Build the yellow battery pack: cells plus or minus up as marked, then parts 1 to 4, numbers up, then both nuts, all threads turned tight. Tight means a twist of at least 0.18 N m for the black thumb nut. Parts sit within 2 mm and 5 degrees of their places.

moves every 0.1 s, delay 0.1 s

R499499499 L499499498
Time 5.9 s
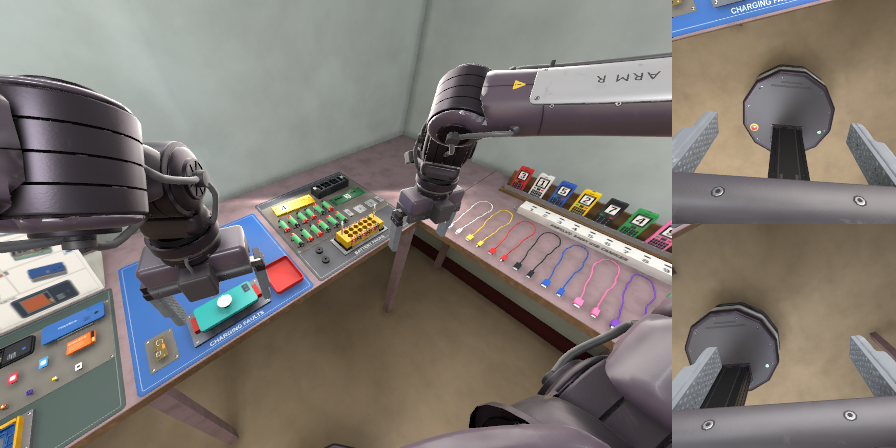C541 R544595342500600500594500534110e597509290 L459585298500600500594500535110e425484230 E479542

R500498499 L499498499
R500494498e499494501 L499494499e501495502
R499488498e499488501 L500489498e500489503
R499483498e498483502 L500484498e500484503
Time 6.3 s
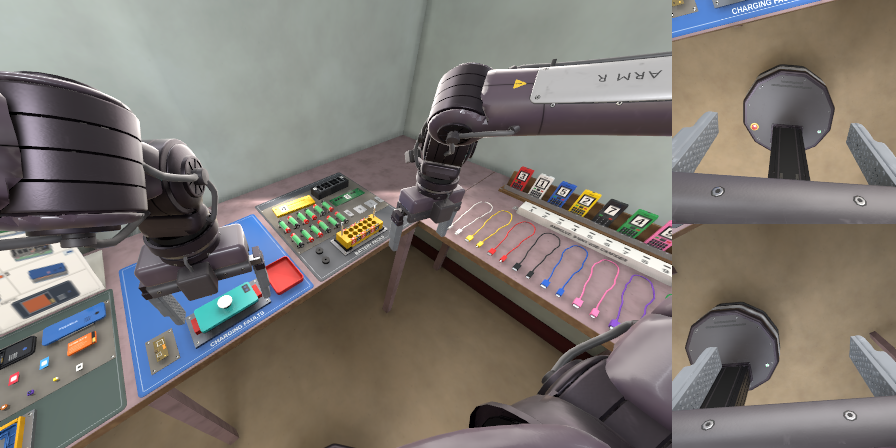C542 R544595342500600500594500534110e597509290 L459584298500600499594500535110e425485230 E479542

R500479498e498480502 L499480498e501481502
R500475499e498478501 L499476499e501479500
R499474499e498478500 L500475499e501479500
R499477498e498479501 L500477498e501480501
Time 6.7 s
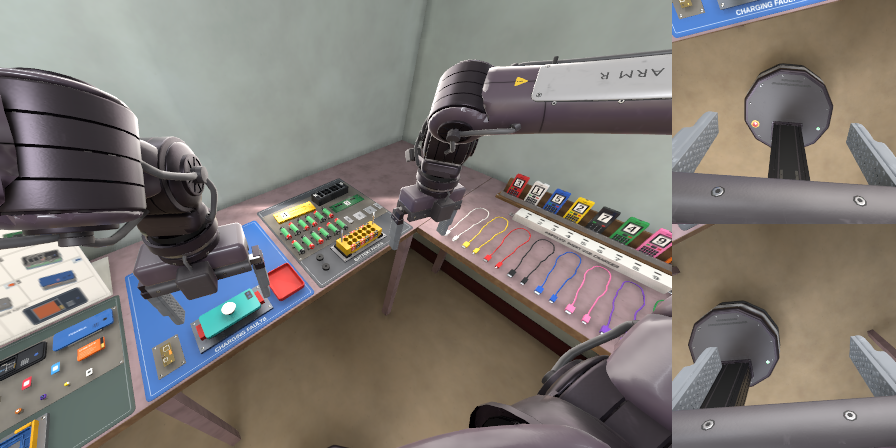C541 R544594342500600500594500534110e597509290 L459583298500600500594500535110e425485230 E479542

R500479498e498480502 L499479498e500480502
R500480499e498480502 L499480498e500480502
R499479499e498479502 L500480499e501480502
R499478498e498479501 L500479499e501480502
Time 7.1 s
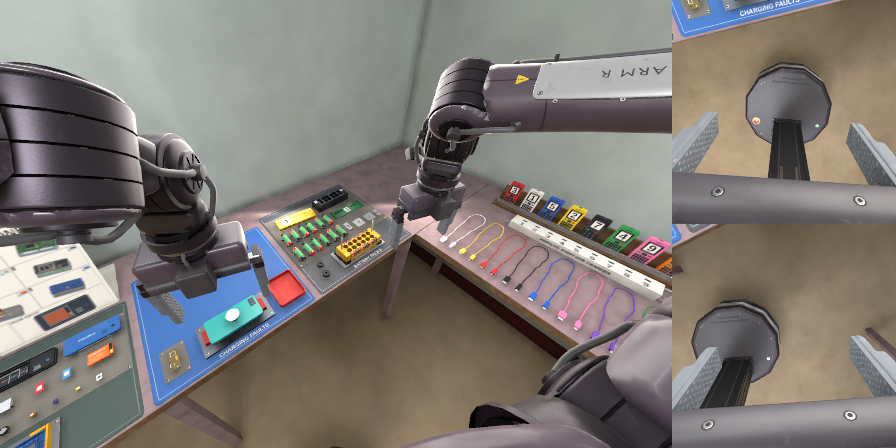C541 R544593342500600500594500534110e597508290 L459583298500600500594500535110e425484229 E479542

R499480498e498480502 L499480498e500481502
R500482498e498481502 L499481498e500481502
R500480498e498480502 L499481498e501481502
R499478499e498480501 L499480499e501480502
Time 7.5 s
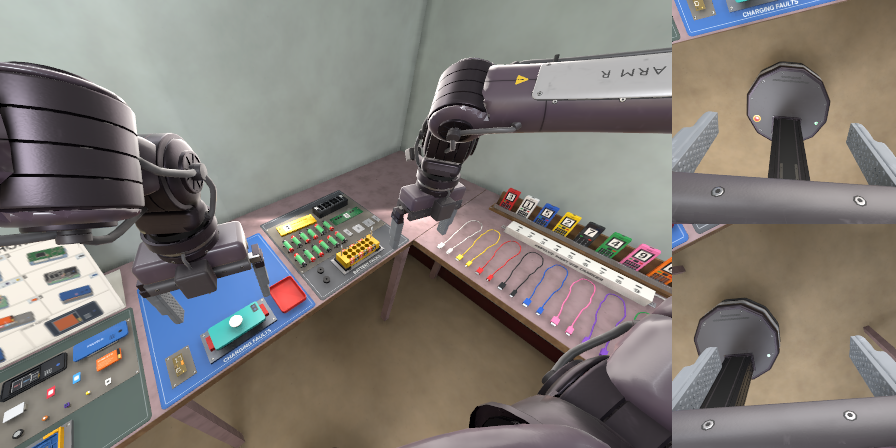C541 R545593342500600500594500534110e597509290 L459583298500600499594500535110e425485229 E479542

R499480499e498480502 L499480498e501481503
R499481498e498480502 L500481498e500481503
R500480498e498480502 L500480498e500481502
R500480498e498480502 L499480499e501481502
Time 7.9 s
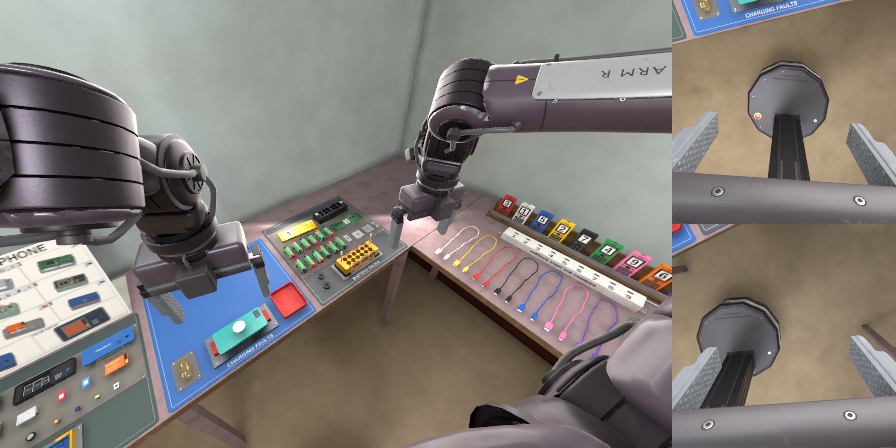C541 R544593342500600500594500534110e597509289 L459583298500600499594500535110e425485229 E479542

R499479498e498480502 L499480499e501480502
R499480498e498480502 L499480498e501480503
R500480499e498480502 L499480498e500480503
R500482499e498481503 L500483498e500481504
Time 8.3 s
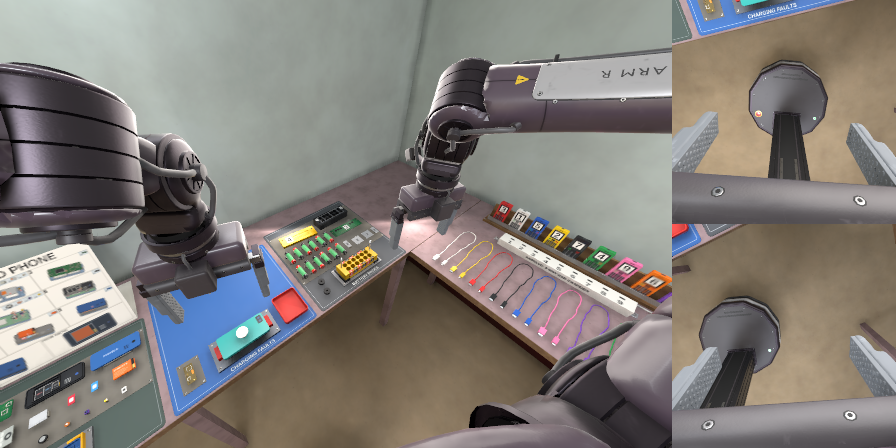C541 R544593342500600500594500534110e597508289 L459583298500600499594500535110e425484229 E479542

R499487498e499483504 L500487498e500483506
R499492498e499490503 L499493498e501489505
L499497499
hold
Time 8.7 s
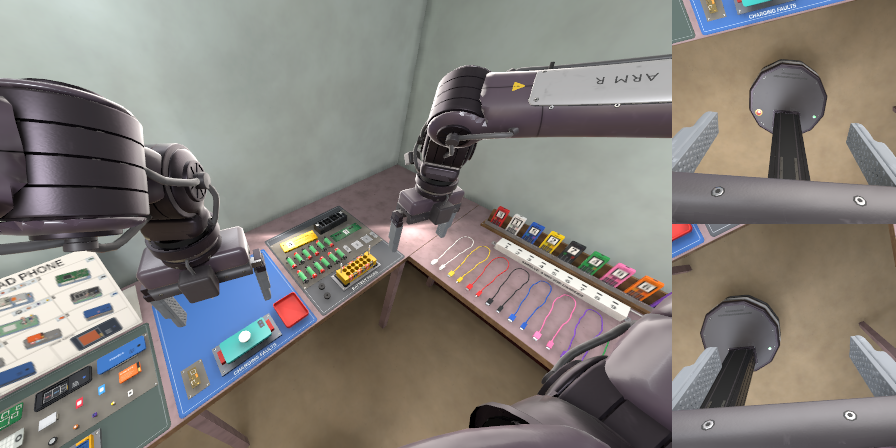C541 R544595342500600500594500534110e597509290 L459585298500600499594500535110e425484230 E479542

hold
L499499498
hold
B501499499
B505496496
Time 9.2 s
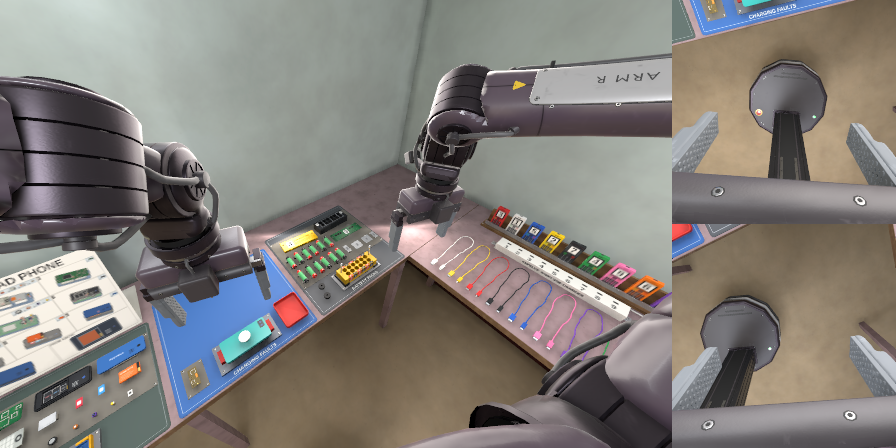C541 R544595342500600500594500534110e597509290 L459585298500600499594500535110e425484230 E479542

B511491491
B518486486
B524481480
B530476476
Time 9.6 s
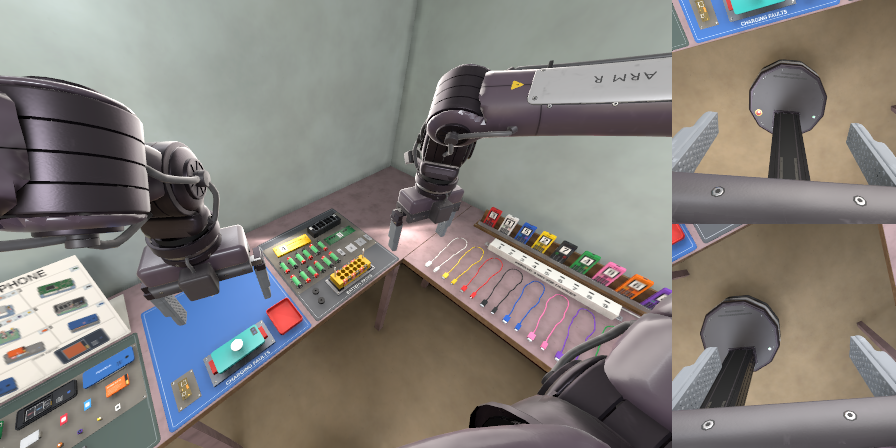C541 R545595343500600500594500534110e597509292 L459585299500600500594500535110e426484233 E479542

B535471472
B539467468
B542465465
B545463463
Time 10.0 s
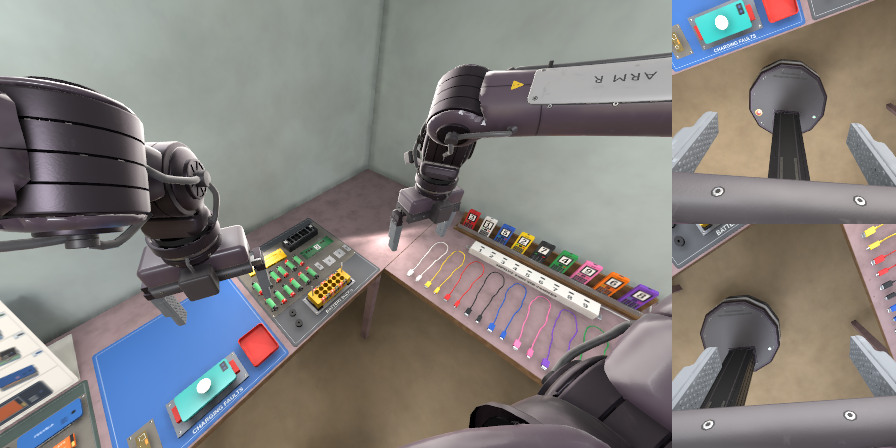C541 R545595342500600500594500534110e595509289 L459585298500600499594500535110e424484227 E479542

B547461461
B548459460
B548459460
B547460460
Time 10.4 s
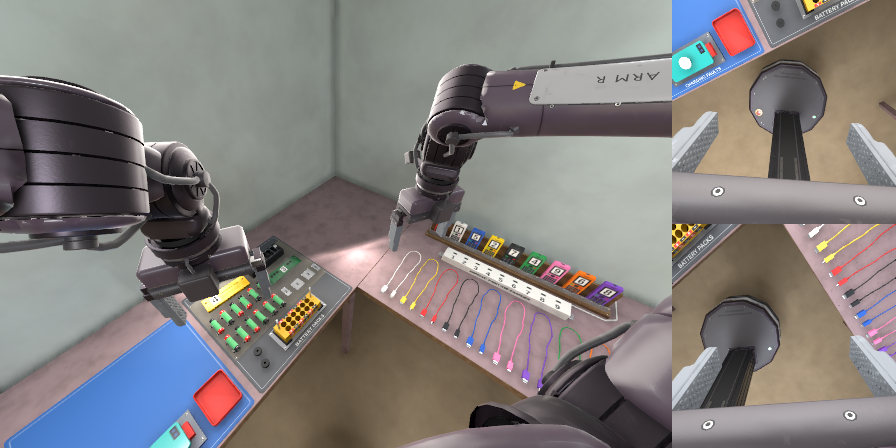C542 R545595342500600500594500534110e597509290 L459585298500600499594500535110e425484230 E479542

B546461461
B544463464
B541466466
B537470469
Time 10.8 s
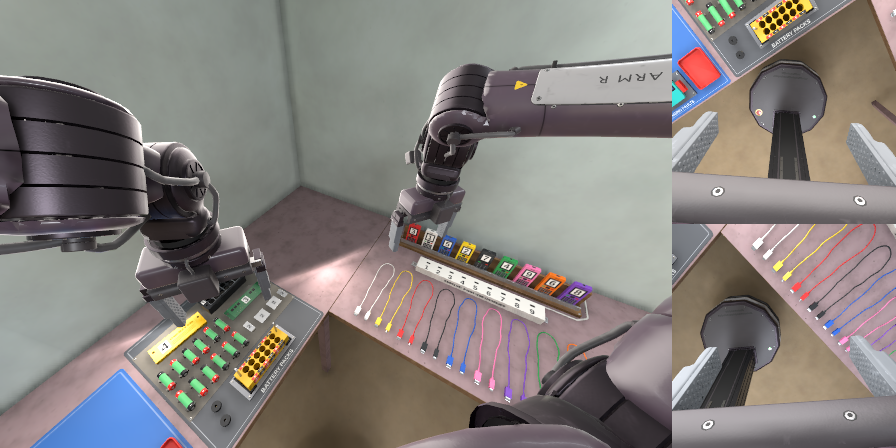C542 R544595341500600500594500534110e595509287 L459585297500600499594500535110e423484225 E479542

B532474473
B527478478
B522482483
B516487488
